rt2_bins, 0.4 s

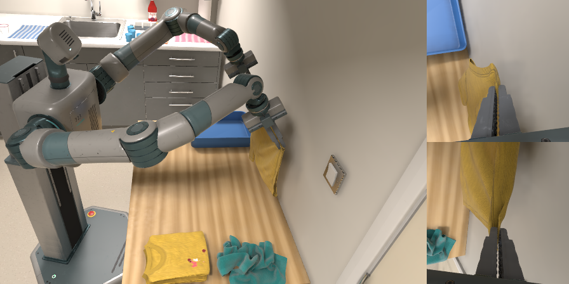R 850 -43 1170, 54 16 -83, 79 23 56, 4. L 743 319 1170, 54 16 -83, 80 23 56, 4. Base. Camera 704 -914 1798, -7 79 -61, 98 16 8

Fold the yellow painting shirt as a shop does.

0 128 128 128 128 128 128 249 128 128 128 128 128 128 248 128 128 128
